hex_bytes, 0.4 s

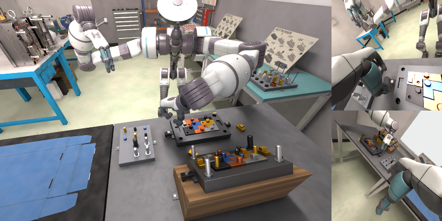R -327 325 791, 0 100 -1, 56 -1 -83, 119, tips 21 -14 152, 30 130 154, 6 130 155. L 19 477 495, -3 100 4, 74 5 -67, 12, tips 24 -34 133, 26 -80 135, 8 -54 93. Base. Camera 573, -1 64 77, 100 1 0

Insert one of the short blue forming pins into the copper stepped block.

8008008008008008000008008008008008008008008008006BC66A8D77E77EC6B0EAE8017EC7FA80081E7F98057F380A800800800
